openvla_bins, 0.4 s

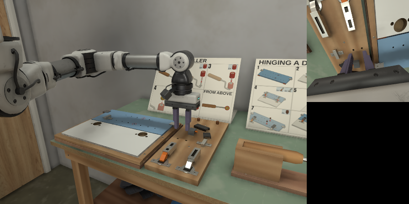R 100 84 698, 4 96 29, -86 -12 49, 30. Base. Camera 344, -4 -95 -30

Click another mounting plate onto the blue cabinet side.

175 151 104 128 128 128 69 128 128 128
